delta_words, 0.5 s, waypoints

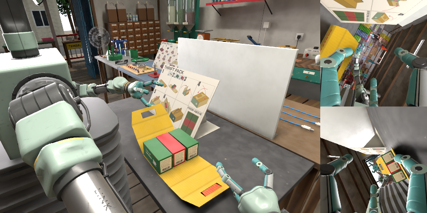R 210 429 402, -11 7 99, -86 50 -13, 108, tips 0 -62 146, 53 31 147, -53 31 146. L -43 332 804, 80 0 -60, 52 -50 69, 108, tips 0 62 147, 54 -31 147, -53 -31 147. Base. Camera 532, -2 44 90, 100 4 0

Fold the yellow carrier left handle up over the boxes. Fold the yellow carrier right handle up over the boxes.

R left 11 up 55 away 19 tipaway 4 close 1t500500500i498500500m500500500 L right 0 tipaway 0t500500500i499500500m500500500 B500500500
